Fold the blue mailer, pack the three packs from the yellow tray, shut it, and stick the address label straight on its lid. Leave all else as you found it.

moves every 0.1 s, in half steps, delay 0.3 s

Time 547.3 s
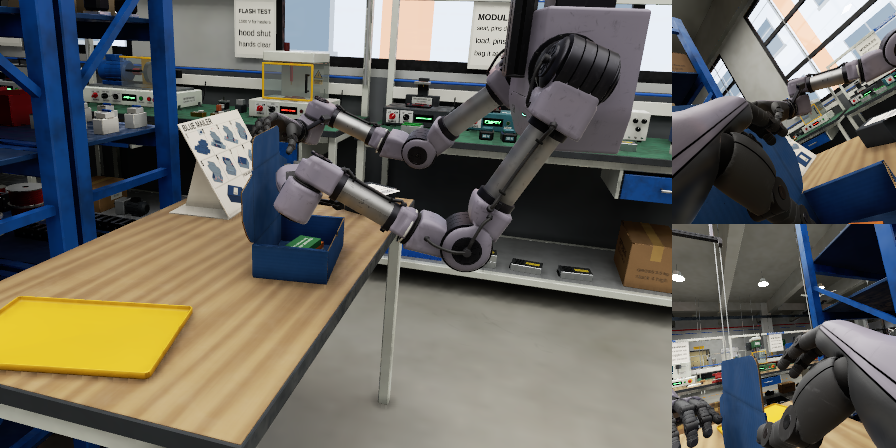C518 R466555599499538408426437475062t515508625i524585626m505585625r486586622l464586609e561562631 L485579556498566575511575435093t515507624i525399626m505399626r484399622l462404606e565582495

hold
hold
hold
R510502506500502500500 L486534522500502500500
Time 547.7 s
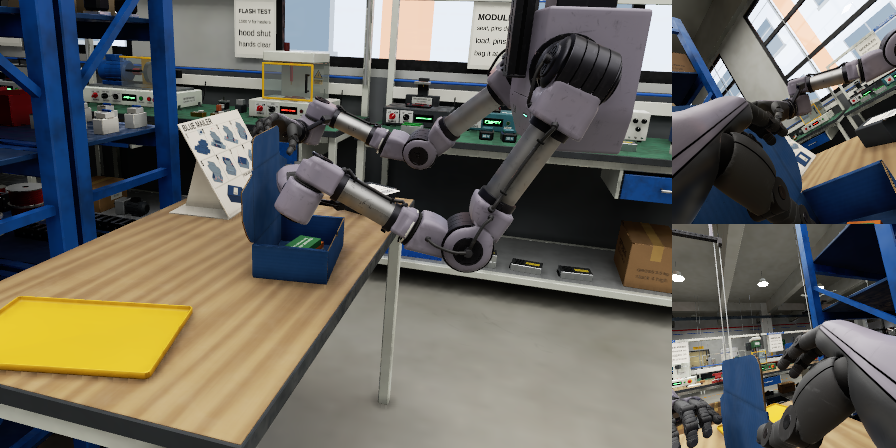C518 R467555599498538408426437475062t515508625i524585626m505585625r486586622l464586609e562563631 L486579556498566575511575435093t515507624i525399626m505399626r484399622l462404606e565582495

R519502507500504500500 L478566540502504501500
R513502480500504500500 L485574533502504501500
R497500444 L494572510
R491502431500500504500 L498550496
R492500444502500513500 L499528494
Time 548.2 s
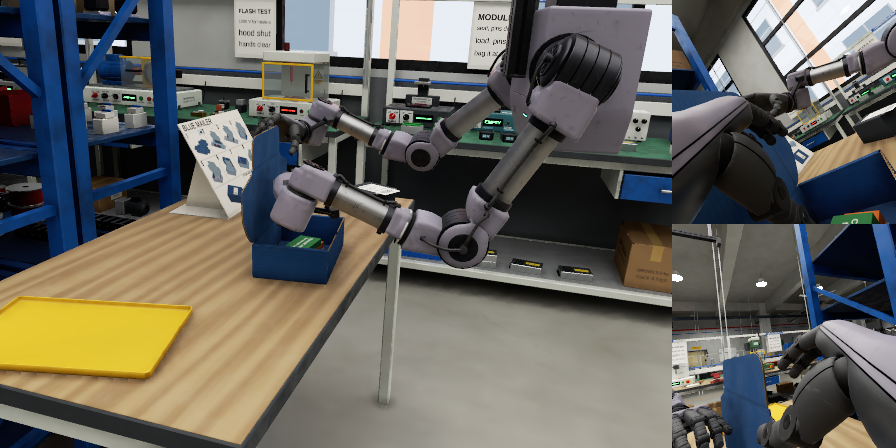C518 R468556600497538408426437476062t515508625i524585626m505585625r486586622l464586609e564564632 L483586560499565576510575435093t515507624i525399626m505399626r484399622l462404606e563580498

R498500473504500524500 L502518501t500503499
R502502492505500534500 L504520505
R503502502504500535500 Lt497508498
R505500503504500535500 Lt497512497
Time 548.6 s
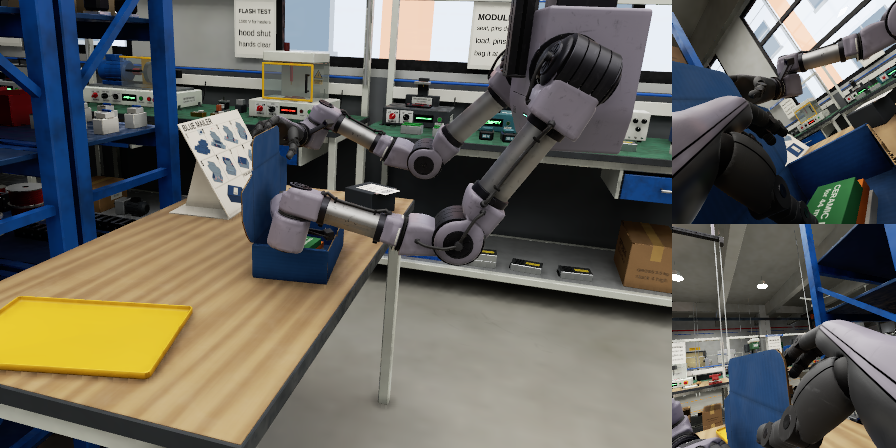C518 R467556588495538408428434477062t515508625i524585626m505585625r486586622l464586609e564568624 L482596561500565576509575435088t517503626i525399626m505399626r484399622l462404606e561579498

R505500503506500536500 Lt496514497
R504502500506500536500 L505514503t496516496
R507502500504500535500 Lt496518495
R510502499506500536500 Lt496519495
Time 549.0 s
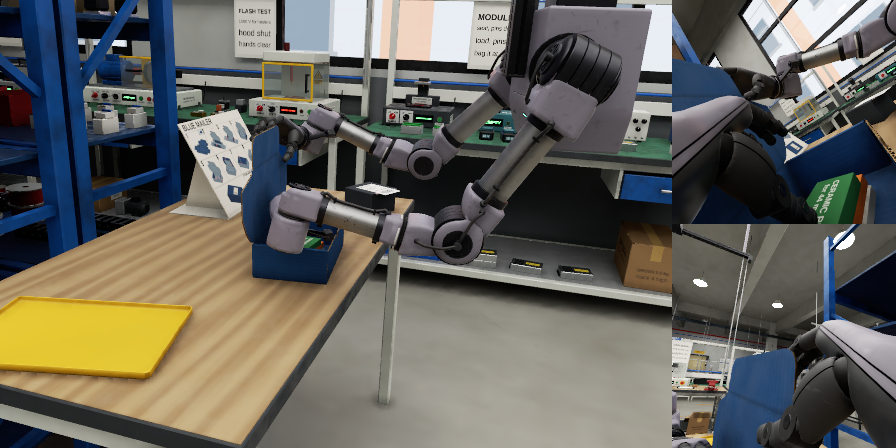C518 R467556587485539409447419474062t515508625i524585626m505585625r486586622l464586609e564568624 L482597561500566575509575434084t517498626i525399626m505399626r484399622l461404606e561579498

R512502500506500536500 Lt495520494
R514504499506500536500 Lt495522493
R515506498506500536500t497500499i500499500 Lt495523493
R515508498505500538500t495500499 Lt494524492
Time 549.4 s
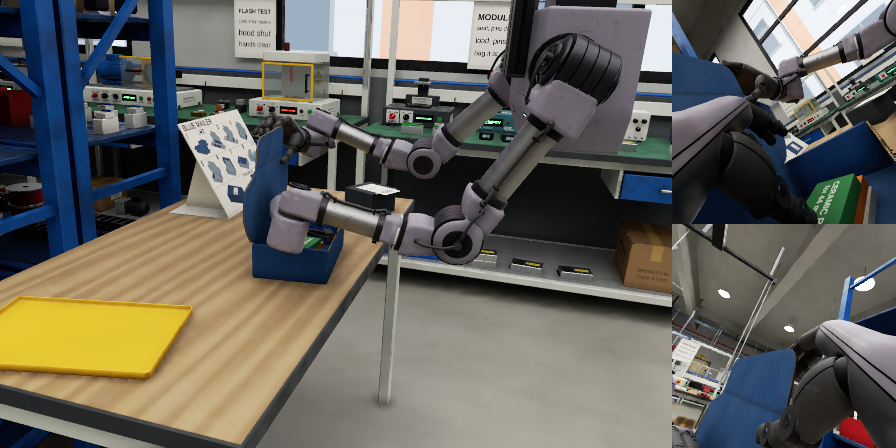C518 R468556587473537411471409471063t516508625i524586626m505585625r486586622l464586609e564568625 L482597562500566575509575434085t517499626i525399626m505399626r484399622l461403606e561579498

R515510498505498538500 Lt494524492
R515512498507498539500t492499500i500497500 Lt494525491
R514516497505500538500t492498500 Lt494526491
R514520497505500538500t491496500 Lt494526490
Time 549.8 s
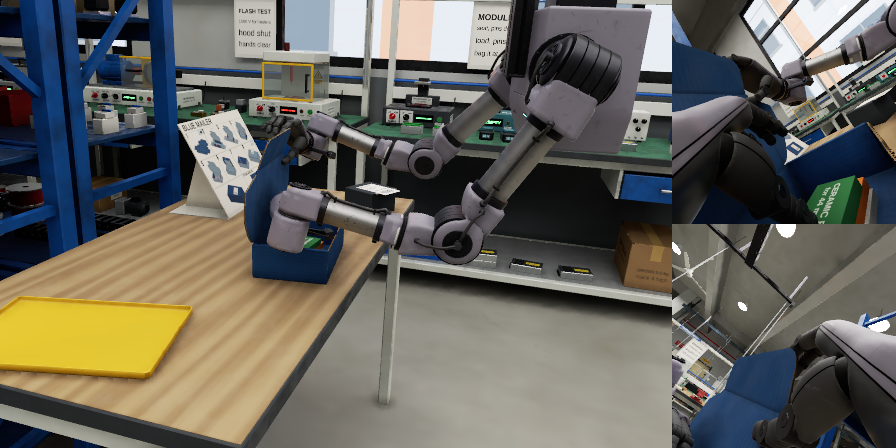C518 R470557587464532413496406467062t520509624i524587625m505585625r486586622l464586609e565568625 L482596562500566575509575435087t516501626i525399626m505399626r484399622l461403606e561579498

R514524497507500539500t491494500i500497500 Lt494527490
R513528498507498539500i500496500 Lt494527490
R511542497505498534500t493490499 Lt494527489
R507552497505498526500t493487499 Lt493528488
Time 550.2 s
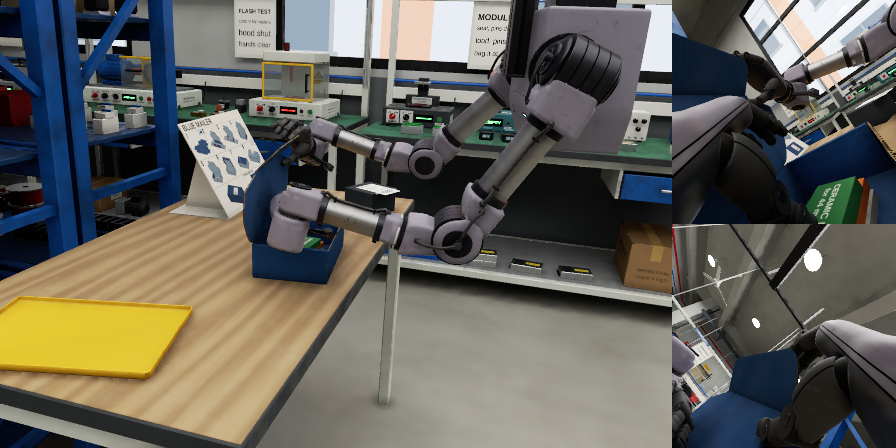C518 R473559586456525414521410463058t517513624i524587625m505585625r486586622l464586609e565568625 L482596562500566575510575435088t516503625i525399626m505399626r484399622l461403606e561579498

R503556499502498508500t494486499i500496500
R498552499501500494500t495486499
R499534497t497487499i500495500
R499516497500500496500t499489499 Lt493528488
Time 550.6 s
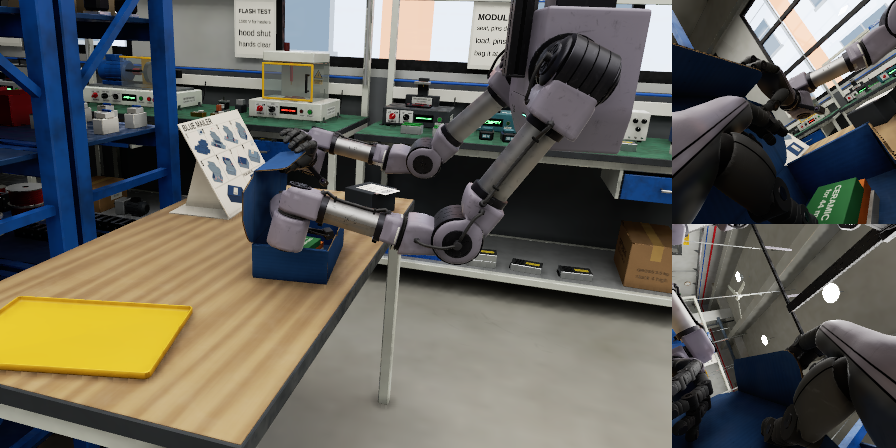C518 R475566586451516414542419460057t513514624i524587625m505585625r486586622l464586609e563567624 L482596562500565576510575435089t516504625i525399626m505399626r484399622l461403606e561579498

Rt501495500i500497500r500499500l500499500 Lt493529487
R501506498t503506501i500496500m500498500r500496500l501496500
Rt503516500i499492500m500496500r500495500l501495500
Rt503525498i499487500m500494499 Lt493529487
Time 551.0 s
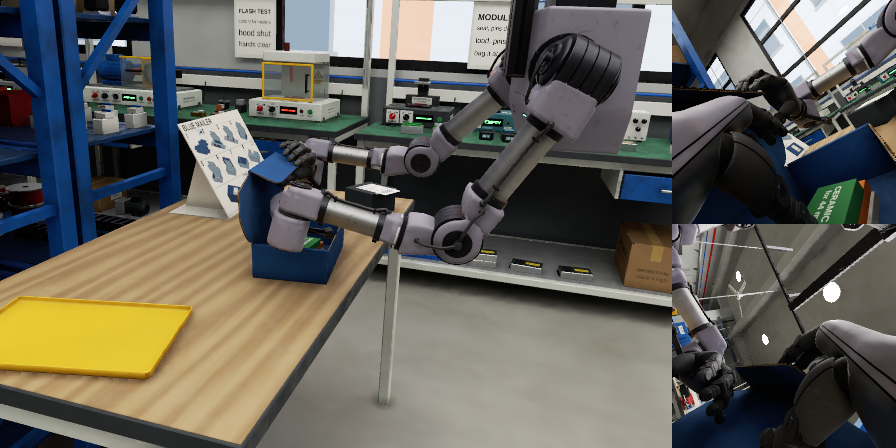C518 R474572586451517414540417461065t511506624i524587625m505585625r486586622l464586609e562567624 L482596562500565576510575435090t516504625i525399626m505399626r484399622l461403606e561579498

Rt501497500i500499500m500501500r500503500l499503500
Rm500503500l499505500
Rt500485501m500505501
Rm500502500
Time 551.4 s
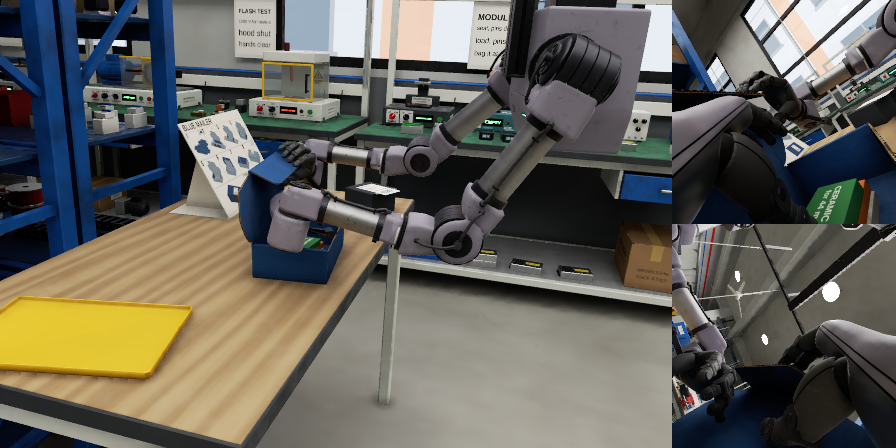C518 R474572586451517414540417461050t515519624i524584625m505583625r486581622l465581609e562566623 L482596562500565576510575435090t516505625i525399626m505399626r484399622l461403606e561579498

hold
hold
Ri500496500m500499500
hold
